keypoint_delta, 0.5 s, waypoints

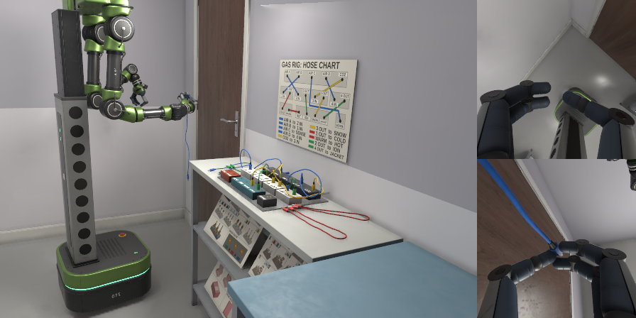R -296 178 2241, -11 -44 89, -89 -35 -28, 0, tips 0 -9 129, 12 12 132, -12 1 127. L -651 276 2477, -9 94 33, 87 24 -44, 16, tips 0 17 130, 12 -16 131, -12 -16 130. Base. Camera 1334, 1 24 97, 100 -3 0

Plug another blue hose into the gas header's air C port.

R500499500504502501496499498t500506498i500484487m500500499 L499499500506502497498500502t500500500i500501500m500501500 B500500500
